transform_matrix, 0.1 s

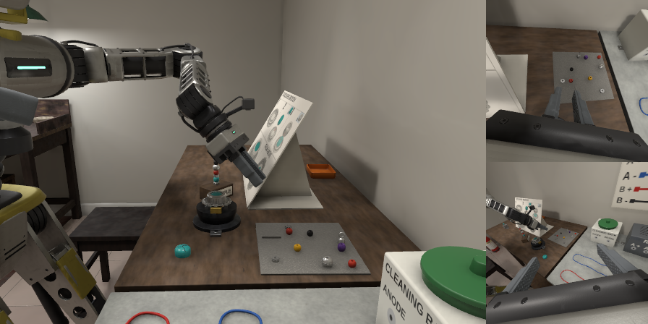R 321 -336 313, 66 65 -38, 73 -68 9, 110. L 517 92 117, 65 -11 -75, -17 -99 0, 22. Base. Camera 544 -606 346, -8 96 -27, 100 8 0
right matrix: 0.204 0.727 0.655 0.321 0.337 -0.681 0.650 -0.336 0.919 0.088 -0.384 0.313; gripper: 0.110
left matrix: 0.739 -0.171 0.652 0.517 -0.131 -0.985 -0.109 0.092 0.661 -0.005 -0.750 0.117; gripper: 0.022
base: 0.000 0.000 0.000

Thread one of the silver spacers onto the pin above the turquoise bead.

right matrix: 0.204 0.728 0.655 0.321 0.336 -0.680 0.651 -0.336 0.919 0.088 -0.383 0.313
left matrix: 0.724 -0.272 0.634 0.531 -0.204 -0.962 -0.180 0.033 0.659 0.001 -0.752 0.088
